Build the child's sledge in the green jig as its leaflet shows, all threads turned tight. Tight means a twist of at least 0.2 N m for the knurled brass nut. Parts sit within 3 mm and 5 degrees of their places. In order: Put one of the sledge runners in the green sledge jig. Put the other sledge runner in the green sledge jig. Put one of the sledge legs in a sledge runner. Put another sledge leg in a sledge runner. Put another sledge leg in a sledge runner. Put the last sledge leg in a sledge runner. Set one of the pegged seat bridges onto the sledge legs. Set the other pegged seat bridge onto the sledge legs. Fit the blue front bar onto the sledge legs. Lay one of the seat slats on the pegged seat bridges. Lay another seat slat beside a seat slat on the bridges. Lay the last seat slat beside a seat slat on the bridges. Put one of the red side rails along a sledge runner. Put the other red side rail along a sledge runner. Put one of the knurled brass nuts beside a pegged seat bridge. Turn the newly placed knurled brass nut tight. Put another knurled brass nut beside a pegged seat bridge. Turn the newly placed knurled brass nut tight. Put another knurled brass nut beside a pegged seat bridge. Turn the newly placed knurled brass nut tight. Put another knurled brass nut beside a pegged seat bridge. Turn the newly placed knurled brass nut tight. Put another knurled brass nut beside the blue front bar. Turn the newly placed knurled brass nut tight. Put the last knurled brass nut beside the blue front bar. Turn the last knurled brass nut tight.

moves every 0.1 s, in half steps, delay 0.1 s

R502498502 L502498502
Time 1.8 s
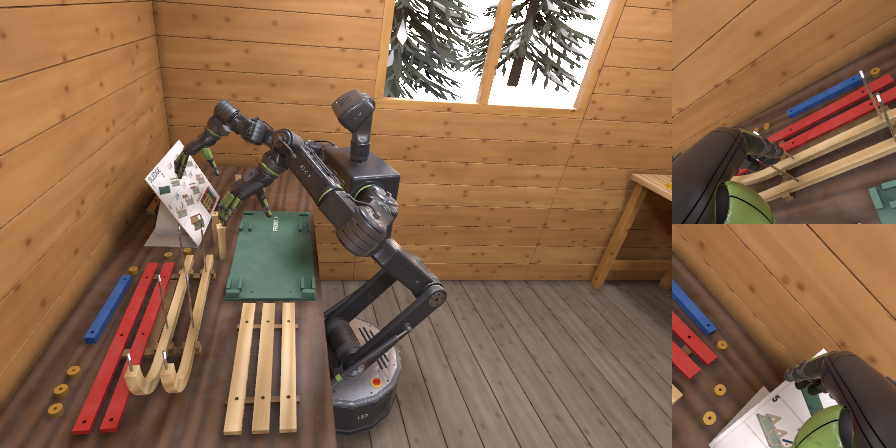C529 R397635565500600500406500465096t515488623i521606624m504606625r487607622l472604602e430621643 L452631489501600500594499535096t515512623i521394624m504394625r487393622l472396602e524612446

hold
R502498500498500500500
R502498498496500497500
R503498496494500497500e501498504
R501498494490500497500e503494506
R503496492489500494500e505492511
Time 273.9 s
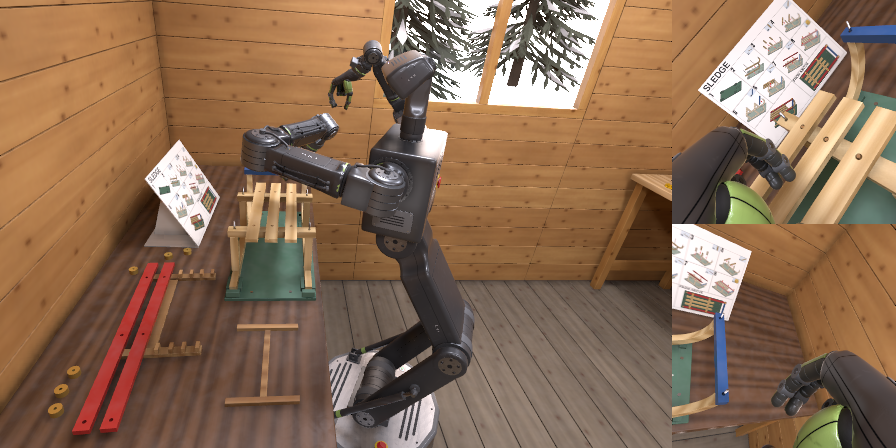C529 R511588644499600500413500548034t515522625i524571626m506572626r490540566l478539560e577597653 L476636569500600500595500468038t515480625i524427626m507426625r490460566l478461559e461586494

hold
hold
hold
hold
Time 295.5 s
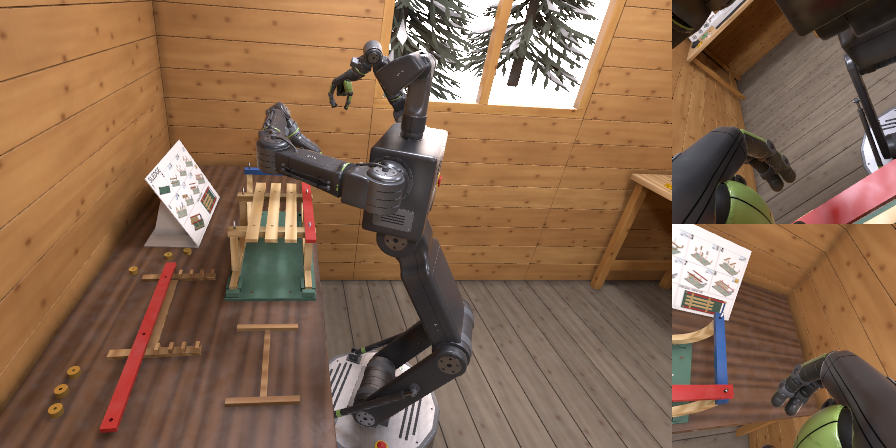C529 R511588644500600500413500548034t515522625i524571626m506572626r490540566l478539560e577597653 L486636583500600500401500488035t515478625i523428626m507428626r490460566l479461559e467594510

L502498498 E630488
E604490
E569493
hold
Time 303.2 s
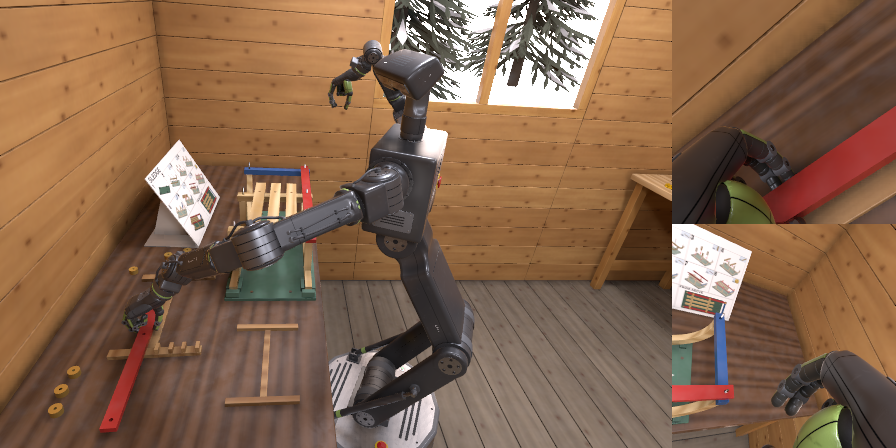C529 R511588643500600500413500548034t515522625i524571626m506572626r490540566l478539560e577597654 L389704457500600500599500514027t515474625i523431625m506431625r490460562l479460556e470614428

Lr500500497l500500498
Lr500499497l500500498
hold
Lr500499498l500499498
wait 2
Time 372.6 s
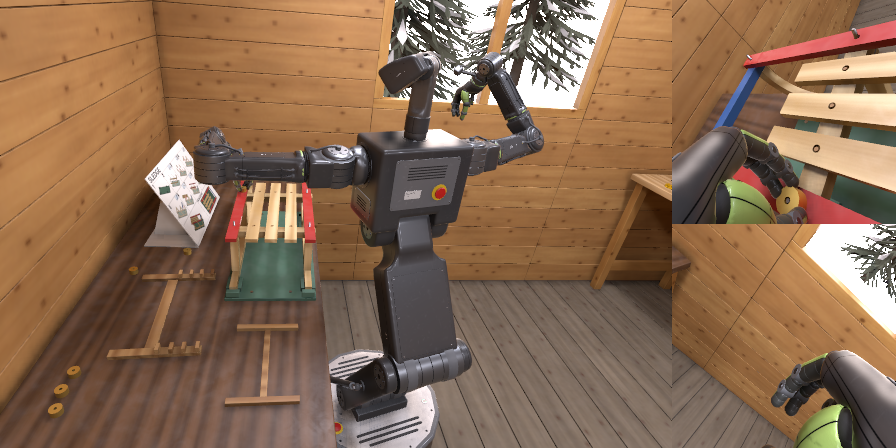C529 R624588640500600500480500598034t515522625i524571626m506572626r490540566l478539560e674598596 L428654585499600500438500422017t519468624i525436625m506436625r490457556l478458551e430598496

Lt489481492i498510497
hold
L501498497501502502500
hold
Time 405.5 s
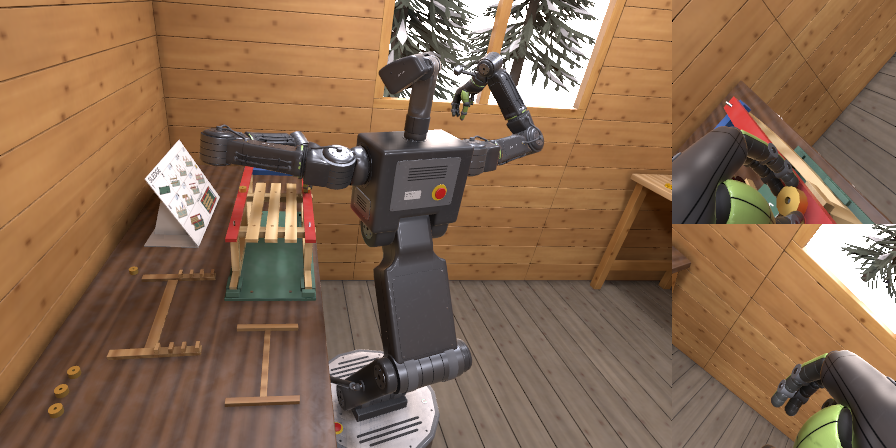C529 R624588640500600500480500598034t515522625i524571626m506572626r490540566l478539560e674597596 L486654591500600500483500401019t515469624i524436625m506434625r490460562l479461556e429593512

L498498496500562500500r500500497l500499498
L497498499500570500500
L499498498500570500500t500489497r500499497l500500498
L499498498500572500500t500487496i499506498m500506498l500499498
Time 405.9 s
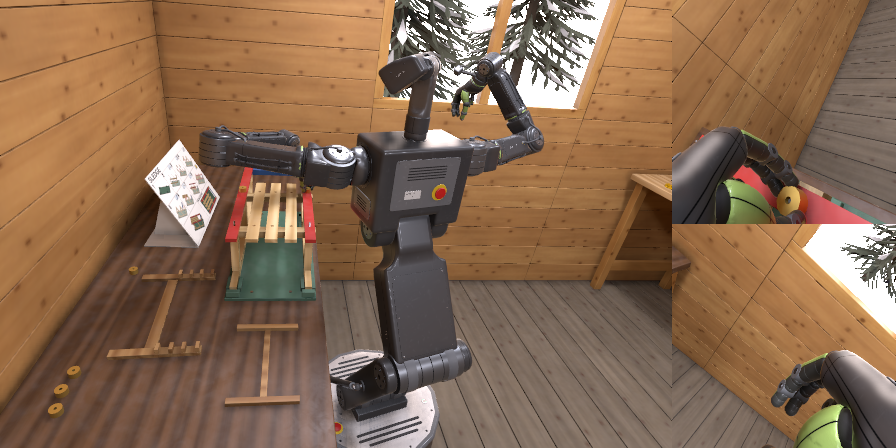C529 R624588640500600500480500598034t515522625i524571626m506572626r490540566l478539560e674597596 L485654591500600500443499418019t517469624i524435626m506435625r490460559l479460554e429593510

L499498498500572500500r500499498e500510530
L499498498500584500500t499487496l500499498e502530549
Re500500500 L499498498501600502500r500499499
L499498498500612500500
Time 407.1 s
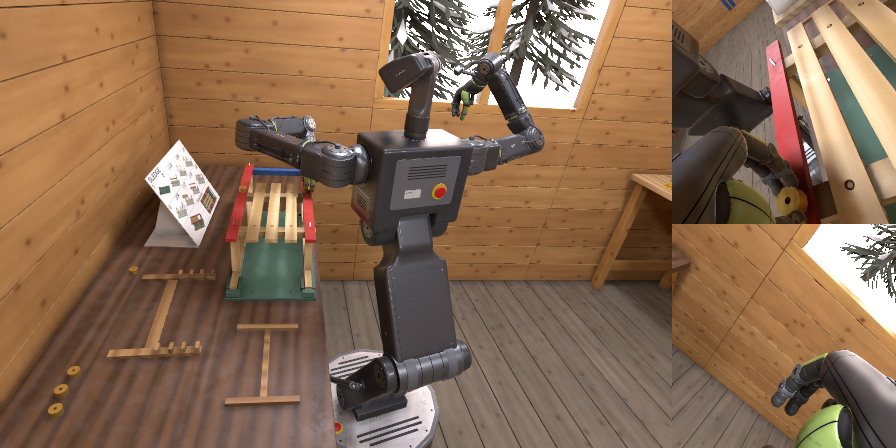C529 R624588640500600500480500598034t515522625i524571626m506572626r490540566l478539560e674597596 L485654592501600500478500598019t516469624i524436625m506435625r490458556l478458551e443596554

L501496497502618504500t500501500i500499500m500499500r500501500e546438539
L501496497501590502500t500502500i500497500m500497500r500501500
L498498496501542502500t500504500i500496500m500495500
L496500497t499504500i500496500
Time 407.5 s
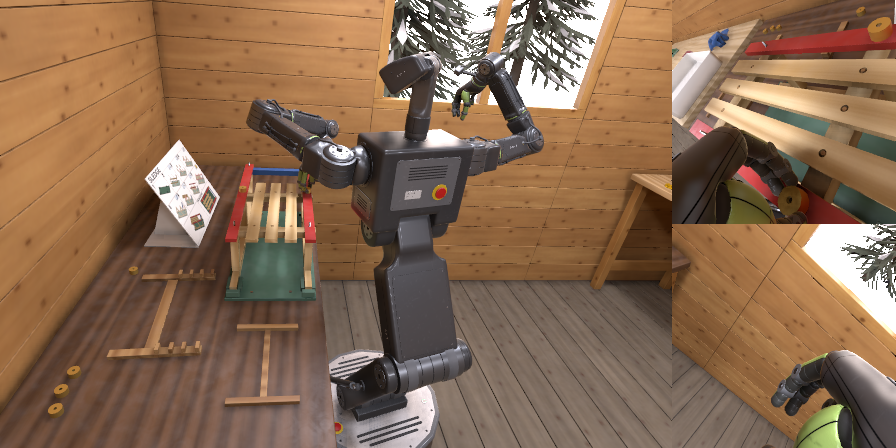C529 R624588640500600500480500598034t515522625i524571626m506572626r490540566l478539560e674598596 L486653592500600500547500588023t517471624i524433625m506433625r490458556l478458551e451584562

Li500498500m500498500
Lt499503500r500501502l500501501
L499498498500470500500r500501506l500502505e500500500
L498498496500422500500r500501506l500501504
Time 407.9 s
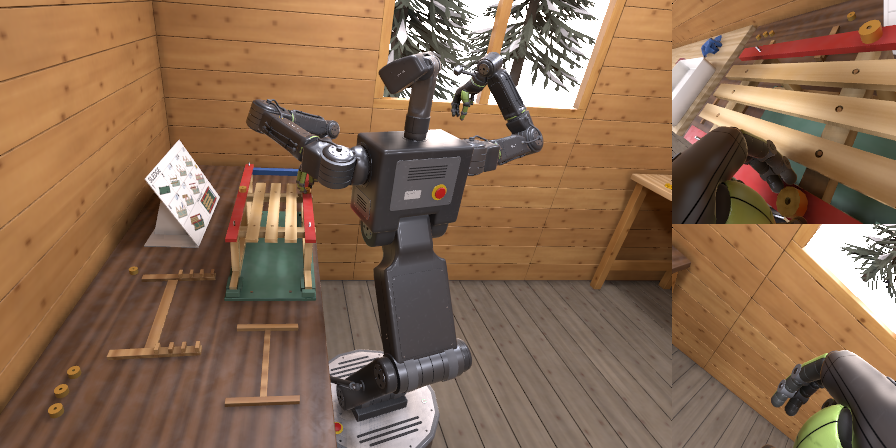C529 R624588640500600500480500598034t515522625i524571626m506572626r490540566l478539560e674598596 L485654592500600500547500588030t516475624i524431625m506430625r490459557l478459551e451584562

L496498497500392500500r500501504l501502504e475510475
L495500496501384497500t499500500r500500502l501501504
L495500496501382497500r500500502l501501504e458510448
L497500495501382497500r500500502
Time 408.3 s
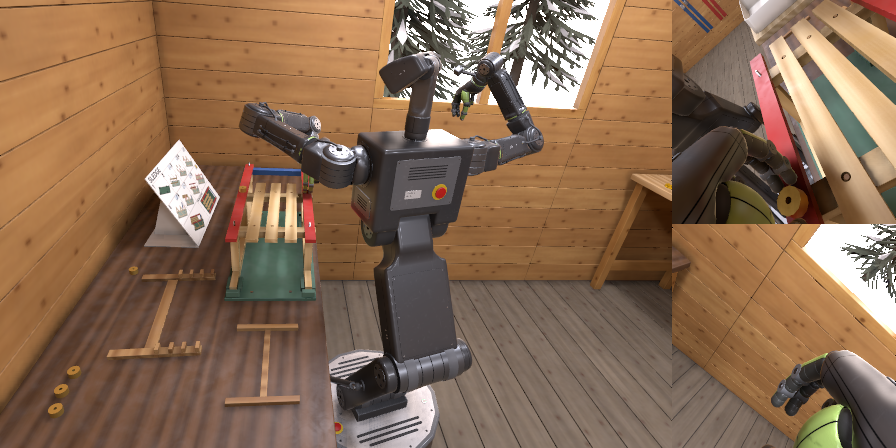C529 R624588640500600500480500598034t515522625i524571626m506572626r490540566l478539560e674598596 L485654592500600500471500596031t515476624i524431625m506430625r490460563l479461557e447586557

L500498496502382499500r500500502e453502423
L500496496502382499500r500500502
L498496496502382499500e458502407
L500498496501382497500
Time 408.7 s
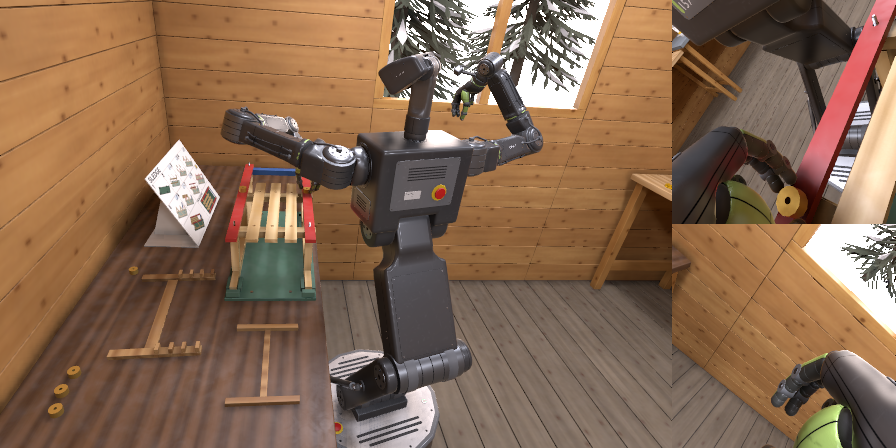C529 R624588640500600500480500598034t515522625i524571626m506572626r490540566l478539560e674598596 L485654591499600500408499539031t515476624i524431625m506430625r490460565l479461559e437587542

L500498496502388499500e472498403
L500498496502394499500
L501496497504404498500e491484425
L503498496504420498500
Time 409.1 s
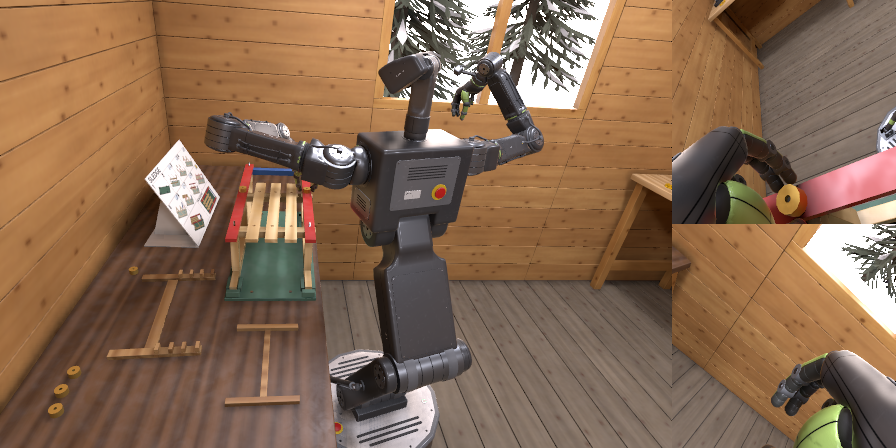C529 R624588640500600500480500598034t515522625i524571626m506572626r490540566l478539560e674598596 L485654591499600499408499460031t515476624i524431625m506430625r490460566l479461559e431586522

L503498496502430499500
L503498496500436500500e500490475
L504498498500436500500t500495500i500504500m500505500e497508481
L502498499502436499500e492532486
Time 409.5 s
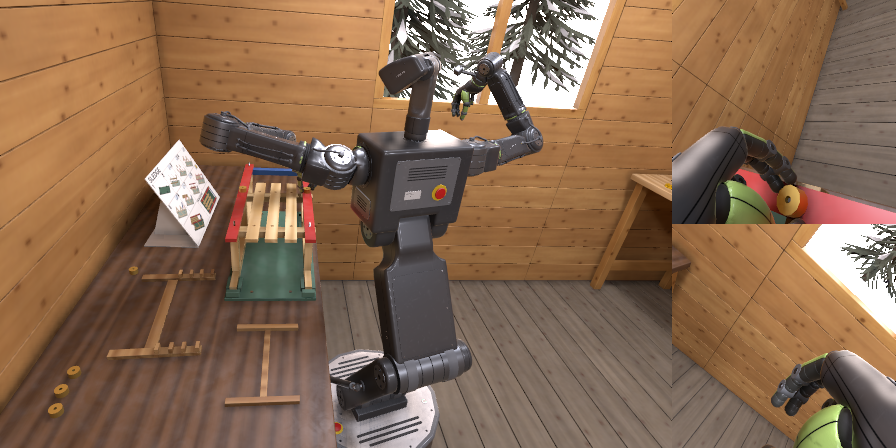C529 R624588640500600500480500598034t515522625i524571626m506572626r490540566l478539560e674598597 L485654591499600499440499420030t515476624i524431625m506430625r490460566l479461559e431583513

L501498497502434499500t500495500i500504500m500505500e493538495
L499498498502436499500t500496500i500505500m500505500e495534507
L499498498502458499500t500496500m500501500
Lt500498500i500501500m500502499
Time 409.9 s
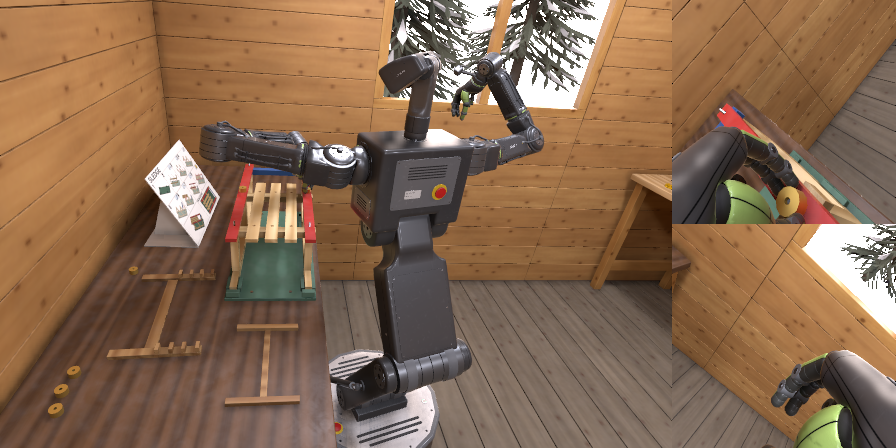C529 R624588640500600500480500598034t515522625i524571626m506572626r490540566l478539560e674597596 L486654591500600500481500402021t515471625i524436625m507434626r490460566l479461559e429590512

L499498498500496500500t501493498i499501499m499504498r500500499l500499499
Lt501491497i499502499m499505498r500500497l501500497
Li499503499
L499498498500504500500t501491498i499505499m500506498r500500497l501500497
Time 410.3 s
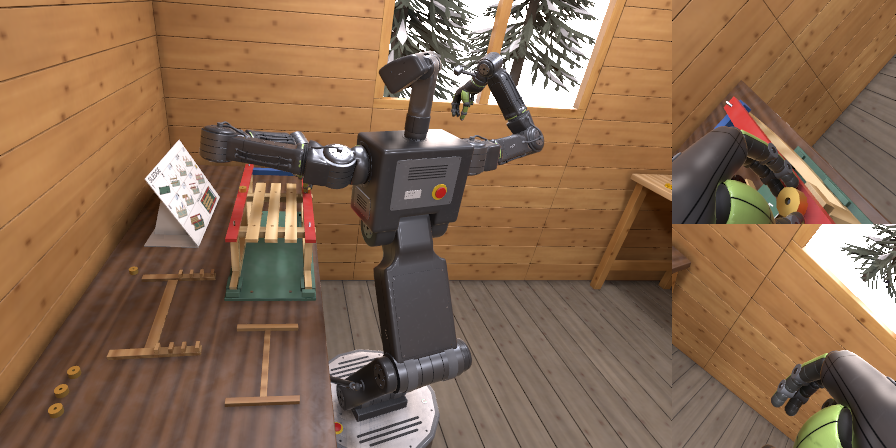C529 R624588640500600500480500598034t515522625i524571626m506572626r490540566l478539560e674597596 L486654591500600500485500401020t515470624i524436625m506434626r490460564l479461557e429591513

L499498498500526500500r500500497l501500497
L498498496498552501500
L496498497500566500500r500500497l500500498e501490490
L496498497500570500500
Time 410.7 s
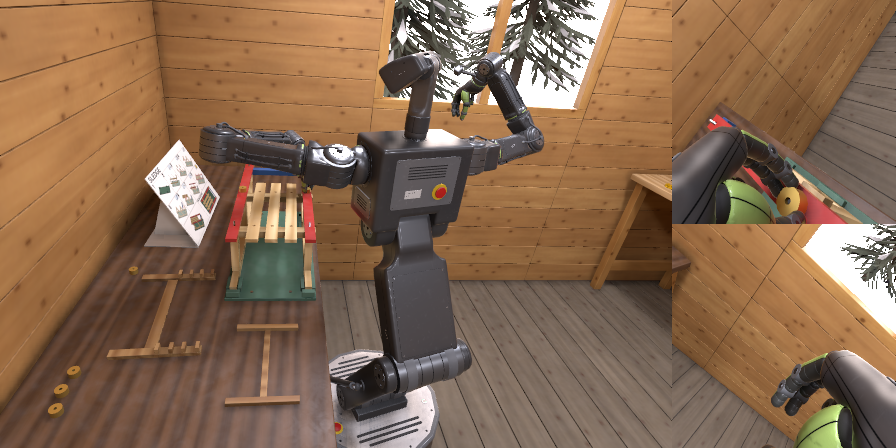C529 R624588640500600500480500598034t515522625i524571626m506572626r490540566l478539560e674597596 L486654591500600499460499408019t516469624i523436625m506435625r490460561l480461554e429591511

L499498498503570501500t498490497i499506498m500506498r500499497l500499498e500512512
L499498498502568499500t498489497i499507498m500507498e498532522
L496498497500572500500t498487496
L497498499498586501500r500499498l500499499
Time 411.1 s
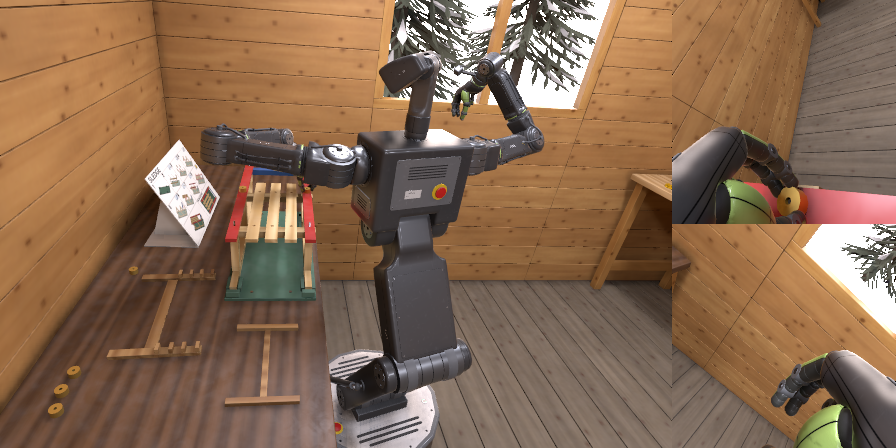C529 R624588640500600500480500598034t515522625i524571626m506572626r490540566l478539560e674597596 L485654591500600500421500439019t517469624i523436625m506435626r490459558l479460552e429593513

L499498498498598501500t498488496
L499498498500606500500t497489496e517504586
Re497504504 L499498498500614500500r499499499l500499499
L499498498498618501500
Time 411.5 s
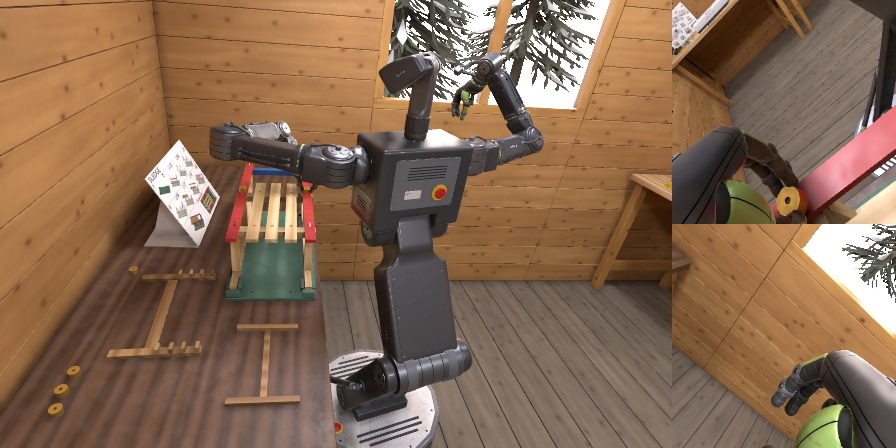C529 R624589640500600500480500598034t515522625i524571626m506572626r490540566l478539560e674598596 L485654591500600501400500508018t516469624i524436625m506435626r490458556l479459551e431594527

L500498500499620503500
L502498499499620503500e547498595
Re500498500 L502498499499620503500
L502498499499620503500
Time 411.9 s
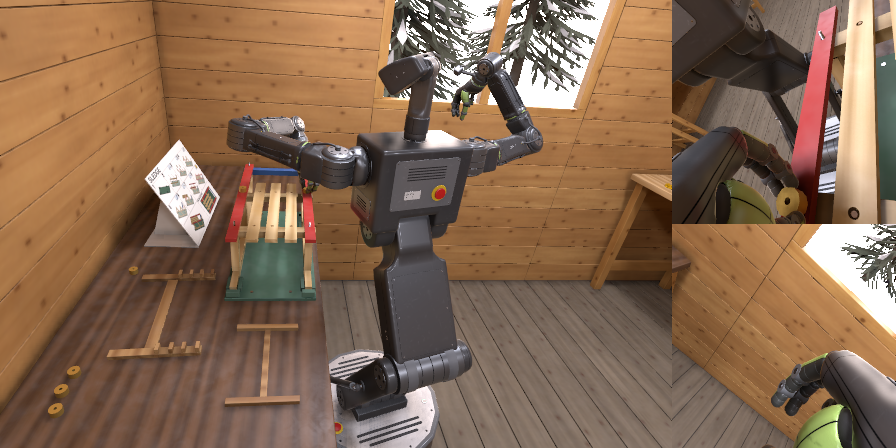C529 R624589640500600500480500598034t515522625i524571626m506572626r490540566l478539560e674598597 L485654592501600501442500581019t515470624i523437625m506435626r490458556l478458551e439594547

L502498499499620503500t498489497i500505499m500506498r500499500e547470561
L502498499501620502500t499496499i500502499m500503499e547448549
L501496497502616504500t500501500i500499500m500499500r500501500e542444536
L501496497500580504500t500503500i499497500m500497500r500501500
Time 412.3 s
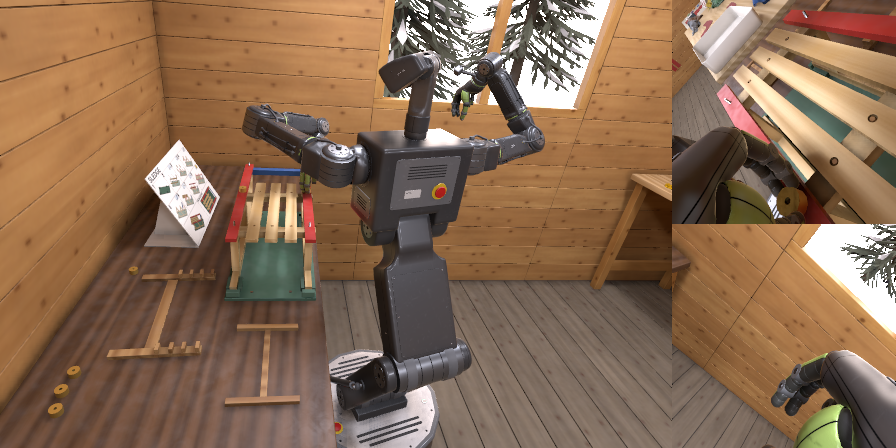C529 R624588640500600500480500598034t515522625i524571626m506572626r490540566l478539560e675597596 L485654592501600500525499597019t515470624i524436625m506435626r490457556l478458551e448588560

L499498498499534503500t500505500i499495500m500495500
hold
Li500498500
L498498496501498502500t500501500r500500503l501502502
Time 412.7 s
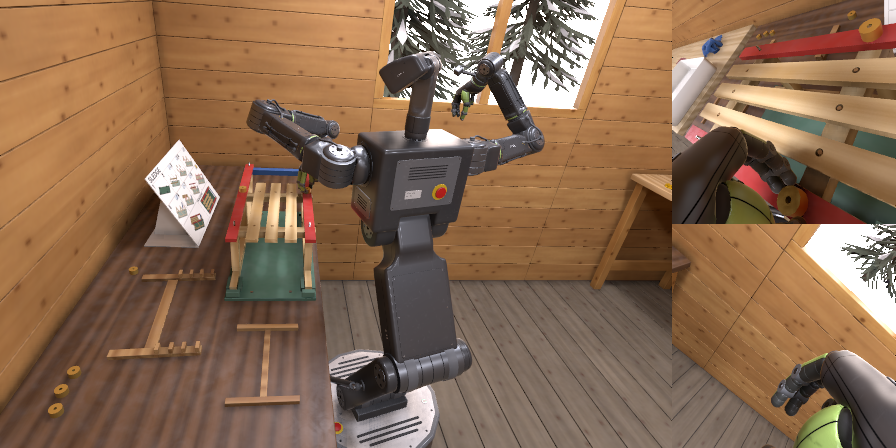C529 R624588640500600500480500598034t515522625i524571626m506572626r490540566l478539560e674597596 L485654592500600500548500588029t516475624i523431625m506430626r490458556l478458550e451584562

L500498496500462500500r500501503l500502505
L498498496500414500500t499501500r500501507l500501504e485506485
L496500497500388500500l500501506
L496498497502382499500i500499500e464510458
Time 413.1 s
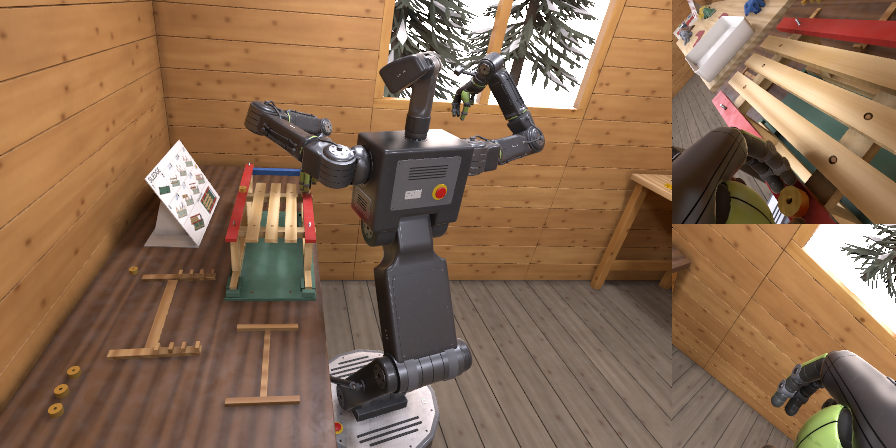C529 R624588640500600500480500598034t515522625i524571626m506572626r490540566l478539560e674597596 L485654592499600500509500600030t515475624i523431625m506430626r490459561l478460555e450585561

L497500495501382497500r500500502l501501504
L497498495501382497500r500500502e454504432
L497498495501382497500r500500502
L498496496502382499500e455504413
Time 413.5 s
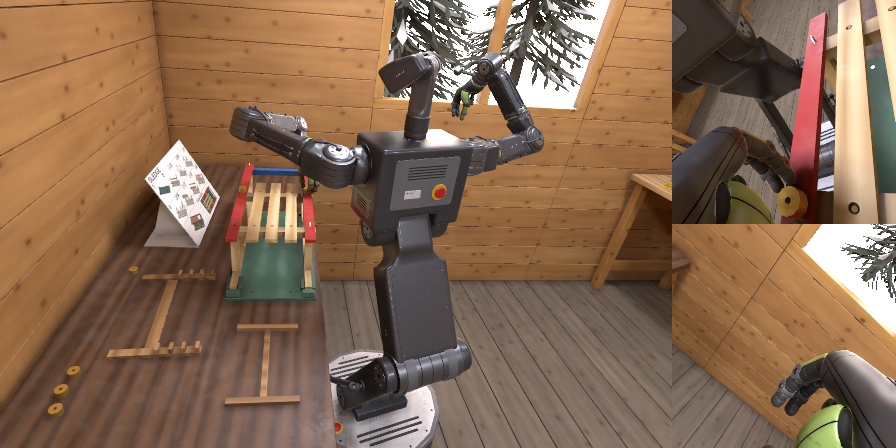C529 R624588640500600500480500598034t515522625i524571626m506572626r490540566l478539560e674597596 L485654592500600500430500571031t515476624i523430625m506430626r490459565l479461559e441587550

L498498496502382499500
L500498496502382499500e466498400
L500500496502390499500
L500498496504396498500e485490415
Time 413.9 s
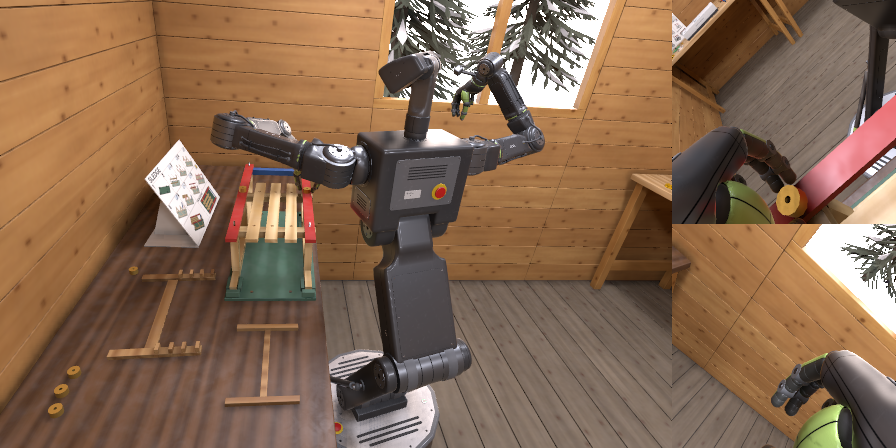C529 R624588640500600500480500598034t515522625i524571626m506572626r490540566l478539560e675597596 L485654591499600499400499493031t515476624i523430625m506430626r490459565l479461560e432587530

L502498495504408498500
L503496496502422499500
L504496498502432499500
L504498498501436497500t500498500i500502500m500504499
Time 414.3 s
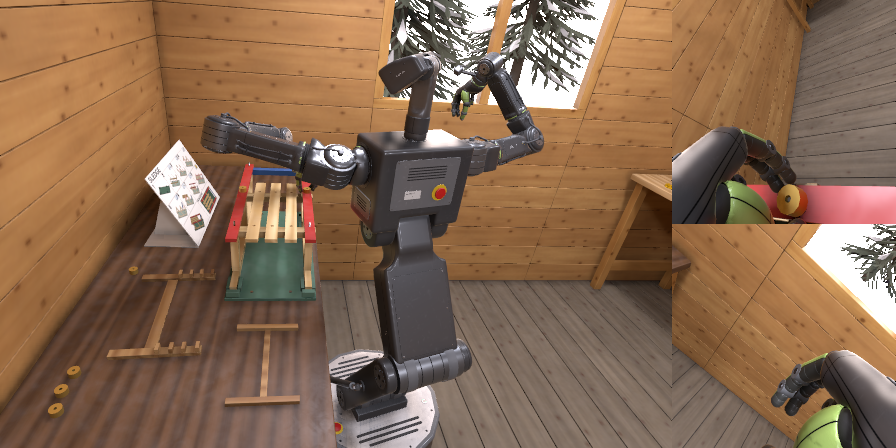C529 R624588640500600500480500598034t515522625i524571626m506572626r490540566l478539560e674597596 L485654591499600500425499434031t515476624i523430625m506430626r490459565l479461560e430585515

L503498496499436498500t500496500i500505500m500506499e497512481
L501498497500436500500e493532488
L499498498500434500500t500496500i500505500m500505500e492538498
L499498498502438499500t500497500i500505500m500499500e495532507
